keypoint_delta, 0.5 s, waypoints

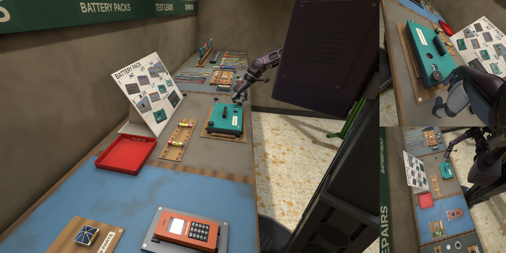R 254 422 876, 0 100 -1, -94 0 -35, 18, tips 14 18 91, 14 61 92, 5 37 61, -8 34 53, -18 33 49. Base. Camera 1266, -1 54 84, 100 1 0

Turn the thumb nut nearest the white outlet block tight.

R481500439496501499504501502t500500500i500499500m500500501r500500501l500500501 B500500500
